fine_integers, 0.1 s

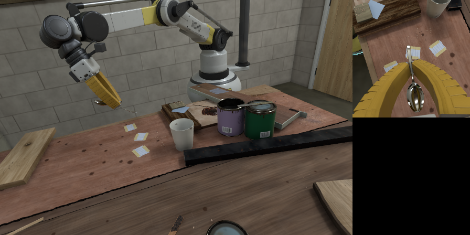R 589 -438 127, 2 44 -90, 99 8 7, 4. Camera 1203 -249 380, -88 -1 -47, 6 99 -12
58937,-43840,12734,-18889,-20872,-5033,393

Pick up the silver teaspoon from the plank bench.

56644,-44279,13134,-17135,-22602,-4075,454
